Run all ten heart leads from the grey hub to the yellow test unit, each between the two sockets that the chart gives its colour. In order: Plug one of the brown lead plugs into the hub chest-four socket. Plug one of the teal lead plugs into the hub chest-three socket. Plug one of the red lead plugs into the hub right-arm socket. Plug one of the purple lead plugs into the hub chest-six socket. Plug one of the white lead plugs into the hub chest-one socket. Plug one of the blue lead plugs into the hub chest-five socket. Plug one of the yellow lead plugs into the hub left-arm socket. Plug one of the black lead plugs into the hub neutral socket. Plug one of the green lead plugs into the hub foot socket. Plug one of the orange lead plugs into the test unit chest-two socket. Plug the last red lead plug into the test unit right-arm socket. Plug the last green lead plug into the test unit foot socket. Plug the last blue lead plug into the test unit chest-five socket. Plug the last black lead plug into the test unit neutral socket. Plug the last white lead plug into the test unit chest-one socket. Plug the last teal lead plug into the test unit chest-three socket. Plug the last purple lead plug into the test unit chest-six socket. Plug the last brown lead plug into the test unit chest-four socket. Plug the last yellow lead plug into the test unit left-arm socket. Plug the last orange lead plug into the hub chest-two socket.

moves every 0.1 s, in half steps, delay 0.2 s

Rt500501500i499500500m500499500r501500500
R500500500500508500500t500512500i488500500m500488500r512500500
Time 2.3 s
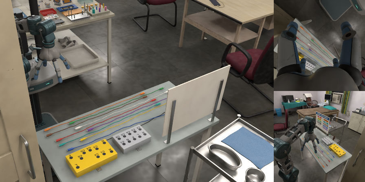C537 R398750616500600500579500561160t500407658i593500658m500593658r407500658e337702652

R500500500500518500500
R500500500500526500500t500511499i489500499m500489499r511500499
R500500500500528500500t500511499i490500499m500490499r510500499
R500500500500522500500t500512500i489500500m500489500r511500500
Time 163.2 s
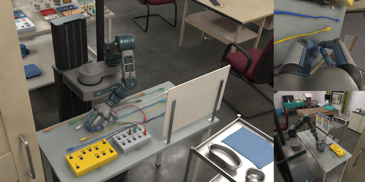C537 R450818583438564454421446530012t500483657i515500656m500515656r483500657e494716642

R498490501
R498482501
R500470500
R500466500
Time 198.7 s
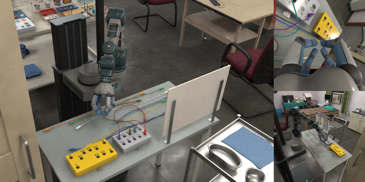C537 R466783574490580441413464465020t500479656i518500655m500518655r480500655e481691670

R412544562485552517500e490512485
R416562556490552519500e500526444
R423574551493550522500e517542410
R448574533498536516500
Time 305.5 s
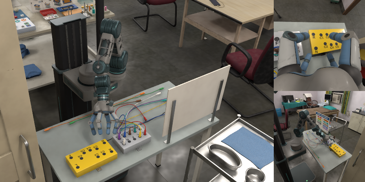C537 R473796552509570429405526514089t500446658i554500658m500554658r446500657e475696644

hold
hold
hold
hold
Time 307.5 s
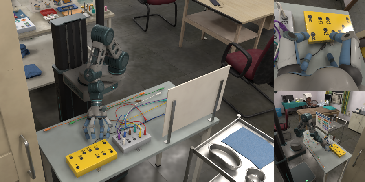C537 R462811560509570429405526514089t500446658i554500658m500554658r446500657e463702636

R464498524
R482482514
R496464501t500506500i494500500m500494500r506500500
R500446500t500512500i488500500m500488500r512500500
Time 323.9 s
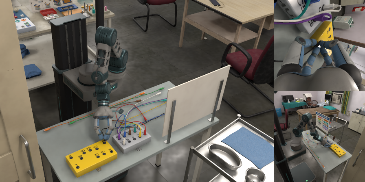C537 R471810557506563423434445450020t500475658i514500658m500514658r491500656e469703635

R502482512r503500501
R498464507t500505498i495500498m500493496r502500499
R498464505t500509496i490500495m500487492r508500494
Rt500510496i488500494m500486491r510500493
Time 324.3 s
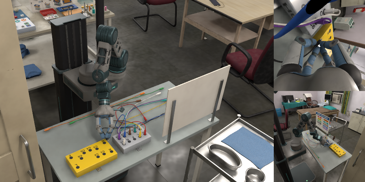C537 R472808559507564423434446449019t500474659i514500658m500512660r490500658e470701638

R500496500t500507497i495500497m500490494r506500496
Rt500507497i494500497m500489494r507500496
Rt500508497i493500496m500487493r509500495
Ri492500496r510500495
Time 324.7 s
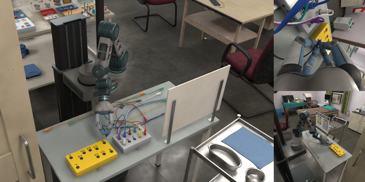C537 R472804560507564424434446448016t500476658i510500656m500511658r491500657e472699642

R500498500501498502500t500510496i490500494m500484491r512500493
R502486499504492511500t500516493i482500489m500476485r520500488
R504470499506486521500t500519491i479500486m500472481r524500484
R510458498510476532500t500520490i477500485m500471480r525500483
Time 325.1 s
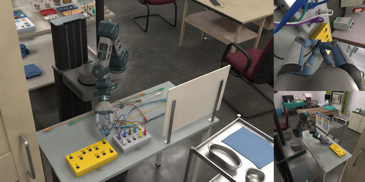C537 R472803560507564424434446448016t500476658i510500656m500511658r491500657e472698643

R514454497513470538500t500520489i476500483m500469478r527500481
R519454495513466540500t500522488i474500481m500466475r529500478
R524460495515464539500t500524486i471500478m500463472r532500475
R528464494515464539500
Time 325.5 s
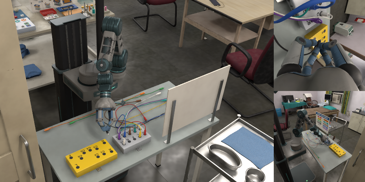C537 R474796560505570429455438435014t500477657i508500655m500510658r492500656e477694651

R529468493515462539500m500464472
R532470494516462537500
R534474493516460535500
R536478493517460534500
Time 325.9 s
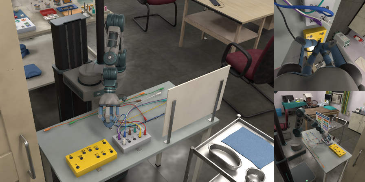C537 R479788559502578438493438422013t500477657i507500655m500510658r492500656e481693656

R535484491517460532500
R537488490517458532500
R539492491517458532500
R541496490516458530500
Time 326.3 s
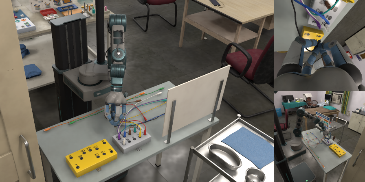C537 R486784558498585448531451418013t500478657i507500655m500510658r492500656e483693654

R541502490517458528500
R539510489517456528500
R539516489520456529500e529522459
R538524487519456527500e532526455
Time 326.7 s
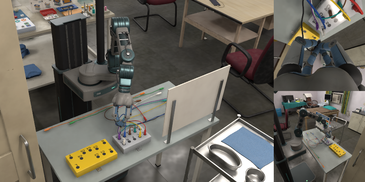C537 R495783556493590458564471428013t500478657i507500655m500510658r492500656e487695648

R536532488519456527500
R532546488518458525500
R527556487517462521500
R522560490509476513500
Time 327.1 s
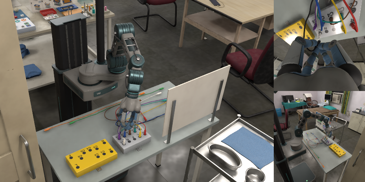C537 R502788554487594468587495451013t500478657i507500654m500510658r492500656e494699639

R513556491
R507538495
R504518499
Rt500522488i475500481m500466475r530500478
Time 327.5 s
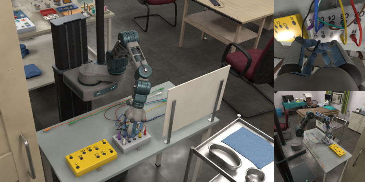C537 R507800552482595473594508468013t500478657i507500654m500510658r492500656e499705630

R500500500t500517492i481500487m500473482r523500484
hold
hold
hold
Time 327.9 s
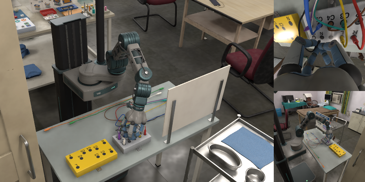C537 R507802552482594472594508467014t500478657i507500654m500510658r492500656e499706629

hold
R501508508t500520490i478500484m500469478r527500481
R503514514t500520489i477500483m500468477r528500480
R502516512
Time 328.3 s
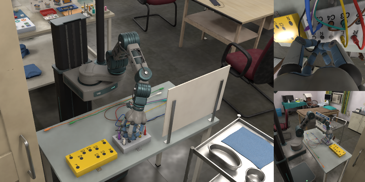C537 R507802551483594472594508467014t500477657i507500655m500510658r492500656e499706629

R501516504
R501514504
R505512507t500522489i475500482m500466475r530500478
R505516507t500524487i472500478m500463471r533500474
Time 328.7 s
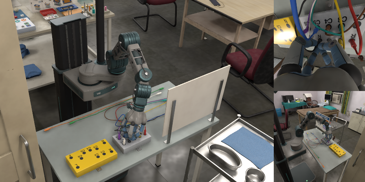C537 R508805553483594472594508467014t500478657i507500654m500510658r492500656e500706629

R501520504t500527484i469500474m500460466r536500470
R501524502t500528483i467500472m500458464r537500468
R501528502
R501524502
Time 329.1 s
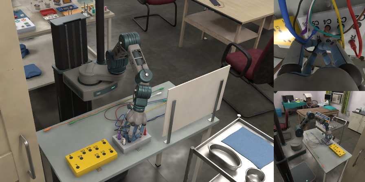C537 R508806554482594471594508467013t500478656i506500654m500510658r492500656e500707629

R501520502
hold
hold
hold
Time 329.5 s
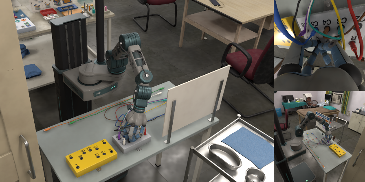C537 R508808554482594471594508467013t500478656i506500654m500510658r492500656e501707629

hold
hold
R494510502t500525486i471500477m500462469r534500473
R491502504t500516493i487500490m500479484r517500487
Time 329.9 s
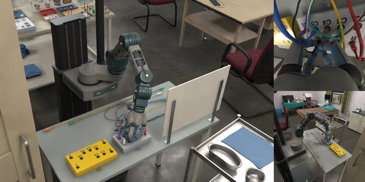C537 R508808554482594471594508467013t500478656i506500654m500510658r492500656e501707629

R486498503504500499500t500506500i506500501m500502497r496500499
R484494504t500498501i518500503m500514499r484500501
R488482502501500497500t500491501i523500504m500519500r475500502
R494470500500500496500t500489500r476500501
